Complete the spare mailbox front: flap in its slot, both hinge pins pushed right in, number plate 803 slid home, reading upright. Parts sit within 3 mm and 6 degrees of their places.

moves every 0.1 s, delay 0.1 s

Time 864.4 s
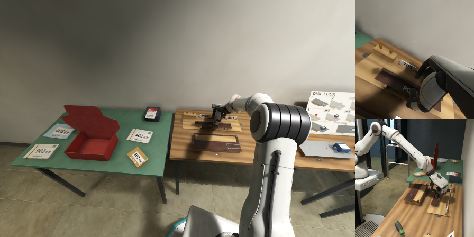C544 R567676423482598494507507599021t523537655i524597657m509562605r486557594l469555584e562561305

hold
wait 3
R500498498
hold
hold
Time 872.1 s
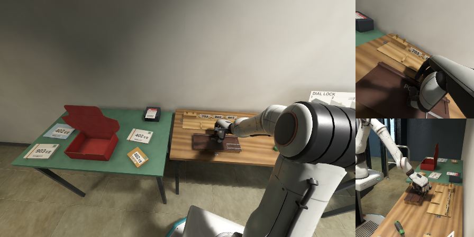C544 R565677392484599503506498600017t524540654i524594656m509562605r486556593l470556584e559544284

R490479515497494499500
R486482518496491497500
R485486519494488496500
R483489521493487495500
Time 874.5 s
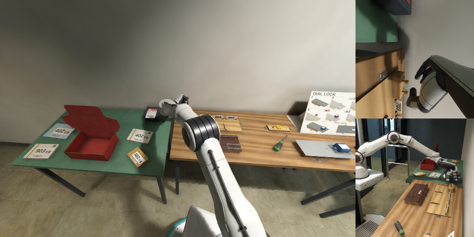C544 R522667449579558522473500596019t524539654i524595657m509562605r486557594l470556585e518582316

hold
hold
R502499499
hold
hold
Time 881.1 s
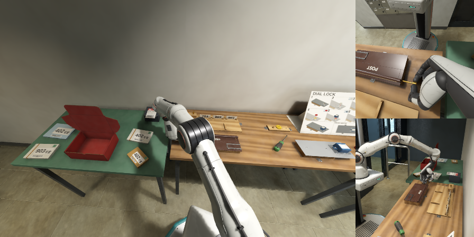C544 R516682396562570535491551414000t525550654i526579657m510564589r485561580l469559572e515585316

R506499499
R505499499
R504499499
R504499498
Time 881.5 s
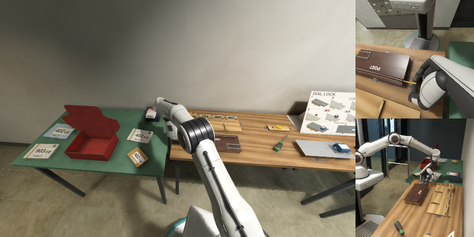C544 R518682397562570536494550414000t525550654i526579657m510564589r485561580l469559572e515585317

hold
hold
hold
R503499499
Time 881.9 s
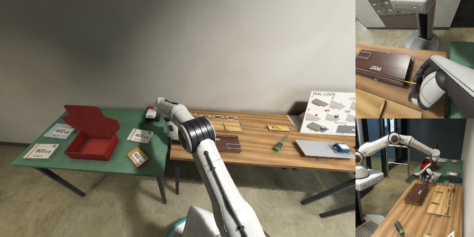C544 R518682396562570536494550414000t525550654i526579657m510564589r485561580l469559572e515584316

R507499499
R509499498
R510498498
R511498498
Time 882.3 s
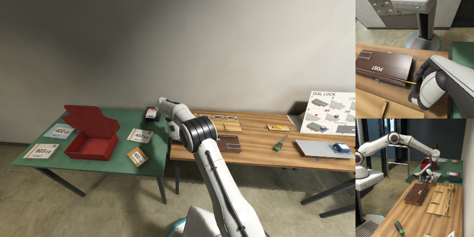C544 R522682396562570536494550414000t525550654i526579657m510564589r485561580l469559572e517583316

R511499498
R509499498
R507499498
hold
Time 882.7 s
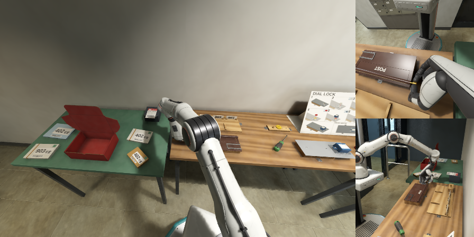C544 R525682396562570536494550414000t525550654i526579657m510564589r485561580l469559572e519581316

R502499499
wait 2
Rt501506497i501494497
R499498499t500502499i500498499
Rt500499500i500501500
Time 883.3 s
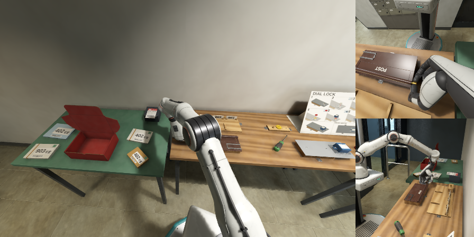C544 R526682396562570536494550414000t525550654i526579657m510564589r485561580l469559572e519581316

R498499499t500499500i500501500
R494499499t500498500i500502500
R491499500i500502500
R490496504t500495500i499507499m500499503r500499502l500499502
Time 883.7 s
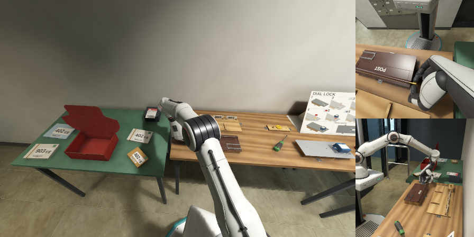C544 R524682396562570536494550414004t524548654i526581657m510564589r485561580l469559572e518582316

R492494508t500497500m500499508l500500504
R495492510t500499500m500497510r500497508l501497507
R500492510m499499510r500498506l502496506
R504494506m499500508l501498506
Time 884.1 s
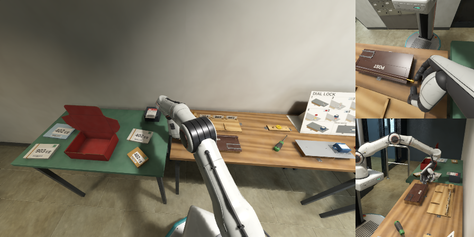C544 R521680400562570535493550413009t524545654i525589657m510561598r485558585l469557578e517587318

R507496503m500500503r500500503l501499504
R509497501501499500500i501495499m500500503r500500503
R510498500i501494499r500500503l501500502
R508499498i500497499r500500503
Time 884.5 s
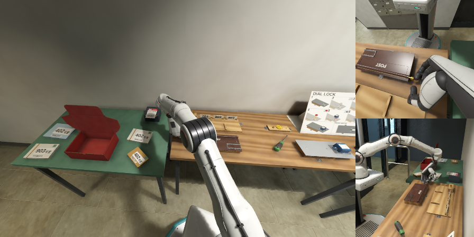C544 R523679401562570536494550414008t524545654i525588657m509561604r486558590l469555583e518585318

R506500498i500499500r500500503
R504499498i500501500
hold
hold
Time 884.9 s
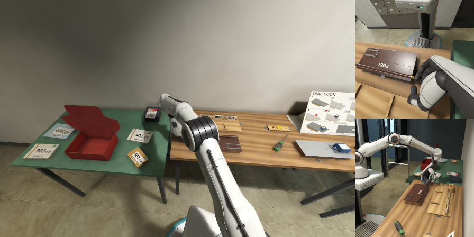C544 R524679401562570536494550414007t524545654i525587656m509561605r486558593l470555584e519585318

R497488500t500494501i499508501
R492478503501501500500t500493501i499510501
R494473509508507503500
R500477513515514505500t500498500i500501500
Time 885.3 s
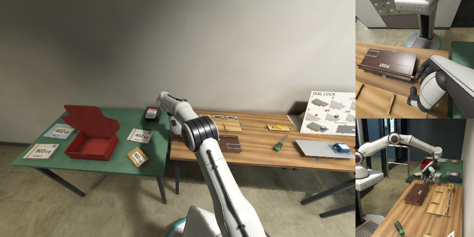C544 R522673402562569536492552415017t524540655i524595657m509562605r486558593l470555584e518583317

R505480517520518507500
R505487516521520508500
R505489517523521509500
R505491517523520509500
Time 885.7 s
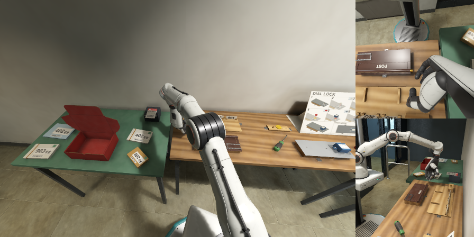C544 R524666410566565537465571439018t524539655i524595657m509562605r486558593l470555584e523576314

R505492517523519509500
R506493517523519509500
R506494517523520510500
R505495517523520510500
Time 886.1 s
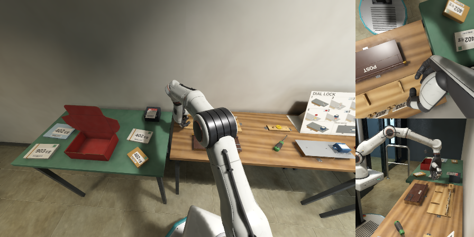C544 R526663418571560537443580479018t524539655i524595657m509562605r486558593l470555584e528568310

R505496517523519509500
R505497517523519508500
R505498517523519509500
R505498517523519509500
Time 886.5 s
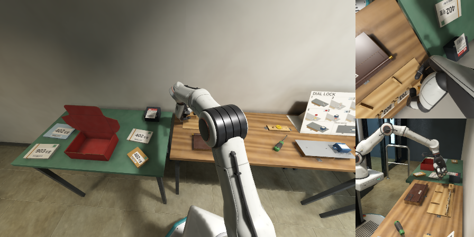C544 R529661426575557534434571524018t524539655i524595657m509562605r486558593l470555584e529563307

R505499516522518508500
R504500515521517507500
R504502514519516506500
R504502514519515506500
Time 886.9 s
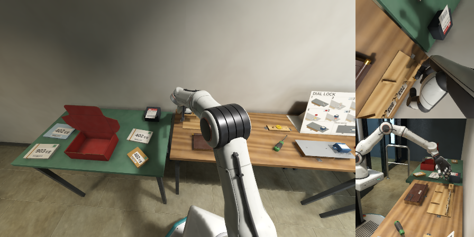C544 R531661433577556530439551561018t524539655i524595657m509562605r486558593l470555584e529563307

R504503514519515506500
R504503514519516506500
R504504515519516506500
R503504515520516506500
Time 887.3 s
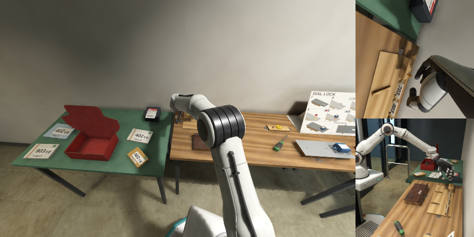C544 R533663439579556525454526585018t524539655i524595657m509562605r486558593l470555584e527568310

R503506515518515506500
R503507514515512504500
R503507512509507502500
R502507510504502500500
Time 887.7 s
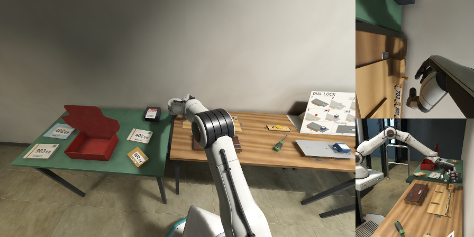C544 R534666446579558522472502596018t524539655i524595657m509562605r486558593l470555584e524575314

R501504506502500500500
R501502501
hold
hold
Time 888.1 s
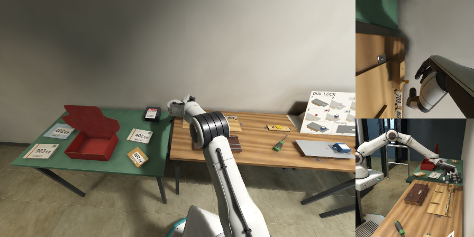C544 R535668448579557522473500596018t524539655i524595657m509562605r486558593l470555584e524577316

R501505498t500506500i500494500
R501511498
R501513498501500499500i500494500
R500511499i501494500
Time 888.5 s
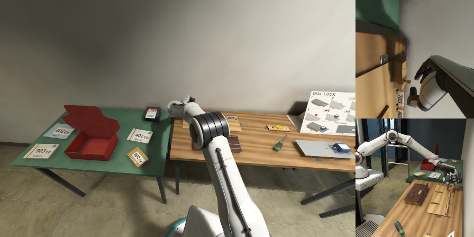C544 R535671448579557523473500596011t524544655i524590657m509561605r486558593l470555584e524579317

R500508499i501494500
R501506499t500501500i501494500
Rt500503500i501494500
Rt500504499i501494499
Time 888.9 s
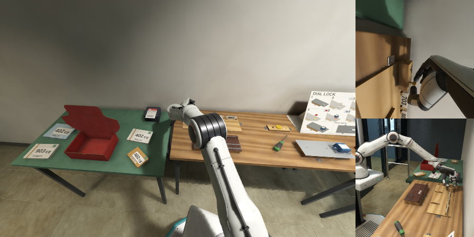C544 R535675448579556523473499596006t524545655i526583657m509561605r486558593l470555584e523581318

Rt500504499i500494499
Rt500504500i500498500
Rt500502499i500497498m500500499
Rt500505497i501494496m500500496r500500496l501501497
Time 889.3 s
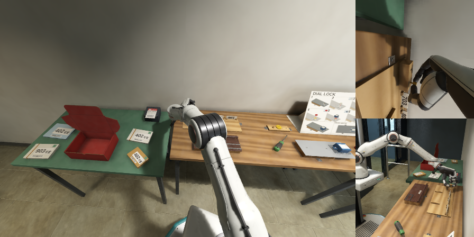C544 R535675448579556523473499596000t524549655i526580658m509561605r486558593l470555584e524581318

Rt501507496i502491495m500500495l501501496
Rm500500495r500500496
Rt501508497i502491496m500500495r500500496l501501497
Ri501491496m500500496r500501496l501501497
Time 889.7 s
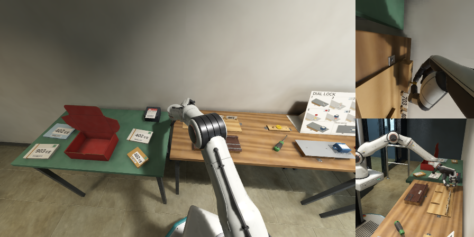C544 R535675448579556523473499596000t524549654i527578656m509562599r486558589l470557580e524581318

R500497498m500500496r500501496l500501497
R500488498m500500496r500501496l500501497
R501477498m500500496r500501496l500501497
R503470497498501501500m500501496r500501496l500501497
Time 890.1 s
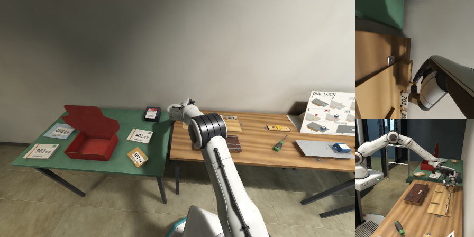C544 R535672448579556523473499596000t524549654i526578657m509562594r486559584l470558576e524578316

R508472495495504502500
R519480490490510504500m500502498r499502498l500501498
R529488484484516507500
R537494480479518510500
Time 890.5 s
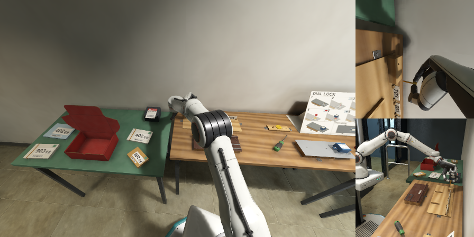C544 R541662444579561509482509598000t524549654i526578657m509563590r486560580l469559573e527576316

R539497478478517513500
R541498476479517517500
R543499475480517520500
R546500474482515522500
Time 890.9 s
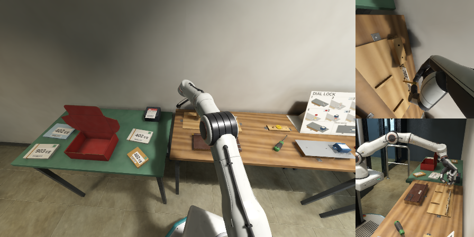C544 R556662433562573470501537593000t524549654i526578657m509564590r485561580l469560573e538584322

R548501472485514525500
R548502470490513527500
R549504469494512528500
R551506467498511529500
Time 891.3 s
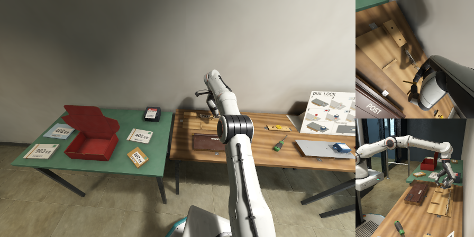C544 R573663420525581447500554584000t524549654i526578657m509564590r485561580l469560573e557586323

R552508467503511529500
R550509466508512528500
R549511465512512526500
R546512466516512523500
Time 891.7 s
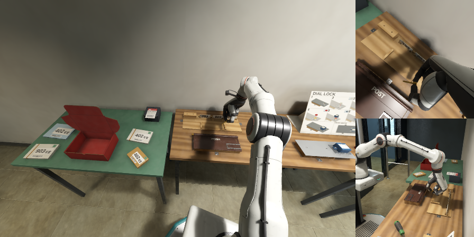C544 R592668407482586452491547588000t524549654i526578657m509564590r485561580l469560573e577576312

R546514464519513520500
R544514465521514516500
R539514467521514512500
R530516472519513509500
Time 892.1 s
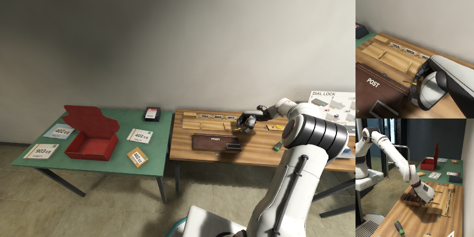C544 R609673395452586483498518598000t524549654i526578657m509564590r485561580l469560573e590567298

R520518478515511506500
R509517487509506503500
R501514494503503501500
R497508499
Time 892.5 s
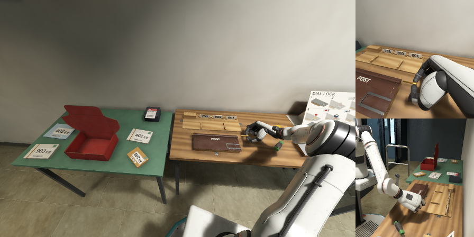C544 R616680389445583506510499600000t524549654i526578657m509564590r485561580l469560573e596567293

R497502499500500500500
hold
hold
hold
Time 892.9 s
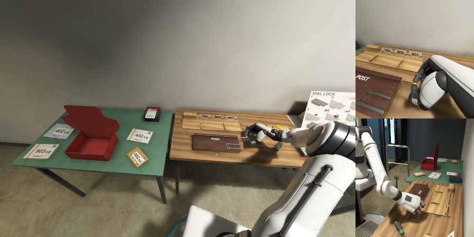C544 R616682389445583506510499599000t524549654i526578657m509564590r485561580l469560573e596567293

hold
R499499500
R499500501
hold
R499499500
hold
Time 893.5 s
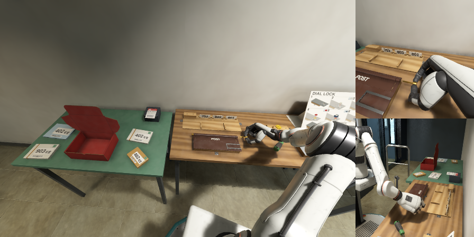C544 R615682389445583506510499599000t524549654i526578657m509564590r485561580l469560573e596568294

hold
R496500498500501500500
R493500497500502501500
R492500498
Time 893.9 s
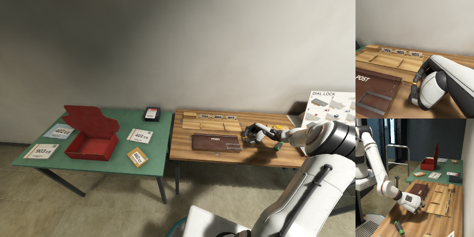C544 R614682389444583507512499599000t524549654i526578657m509564590r485561580l469560573e595567293

R494499499
R496499500
R497499499
hold
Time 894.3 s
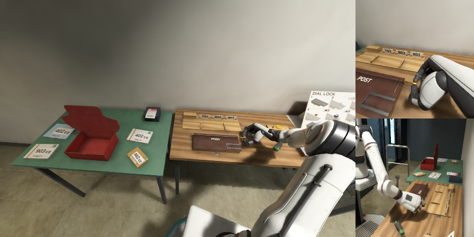C544 R612682389444583507512499599000t524549654i526578657m509564590r485561580l469560573e594566293

R499499499
hold
hold
R497499499
R493499500
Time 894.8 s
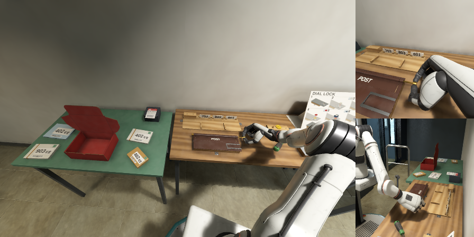C544 R611682389444583507512499599000t524549654i526578657m509564590r485561580l469560573e594566293

R491499500
R490499500
R489499500
R489499500
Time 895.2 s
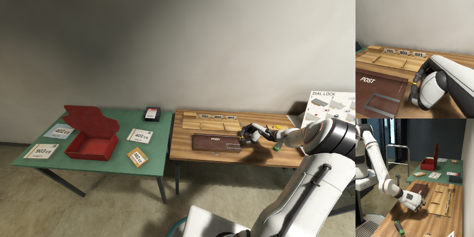C544 R607682389444583507512499599000t524549654i526578657m509564590r485561580l469560573e592564293

R491499500
R493499500
R495499499
hold
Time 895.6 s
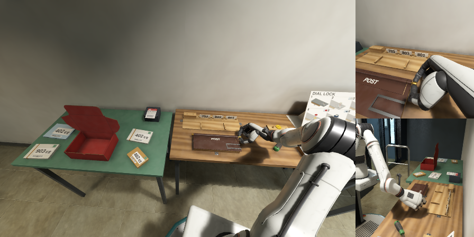C544 R604682390444583507512499599000t524549654i526578657m509564590r485561580l469560573e590563293

hold
hold
R500499499t501504499i501495498
R501499499t500501500i500499500
R502499499t500499500i500501500
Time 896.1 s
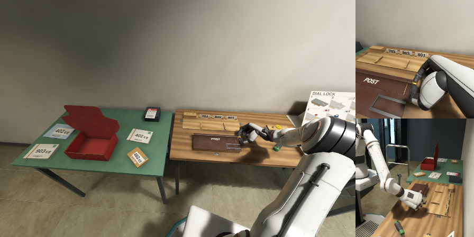C544 R605682390444583507512499599001t524549655i526578657m509564590r485561580l469560573e591563293

R503499499t500498499i500502499
R506499498t500498499i500502499
R509499497t500497500i500502500
R509499494t500496500i499507500m500499506r500499502l501497503
